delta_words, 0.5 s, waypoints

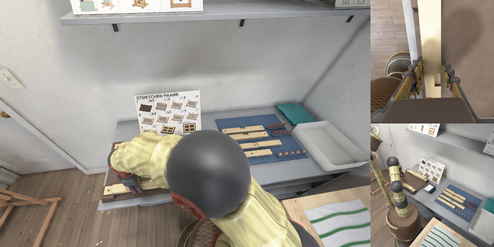R -234 743 244, -1 100 0, -15 -1 99, 39. Base. Camera 1614, 0 75 66, 100 0 0

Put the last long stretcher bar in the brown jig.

R left 1 down 12 near 3 tipaway 0 close 9 B500500500
